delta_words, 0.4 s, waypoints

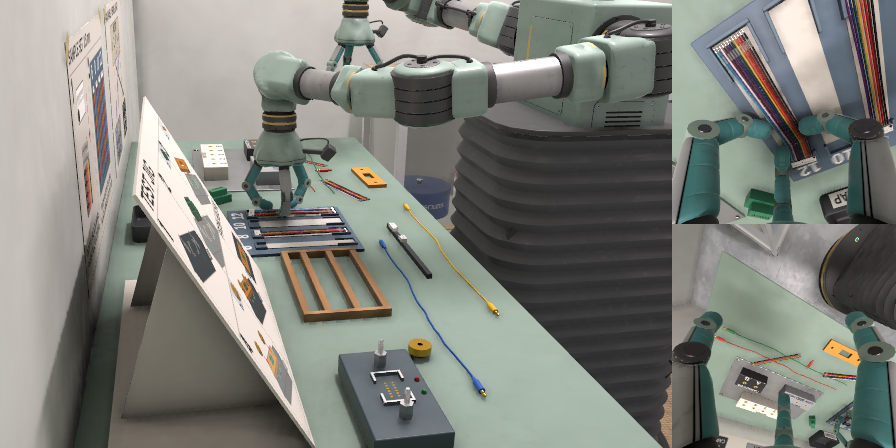R 48 277 1699, 0 100 0, 21 0 -98, 142, tips 0 -82 147, 71 41 147, -71 41 147. L -87 435 1237, 1 100 -5, 27 -5 -96, 32, tips 0 26 133, 19 -13 132, -18 -13 132. Base. Camera 446, 1 35 94, 100 -3 0

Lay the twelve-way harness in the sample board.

R right 0 L down 2 tipaway 0 close 15t500494497i498503499m501504498
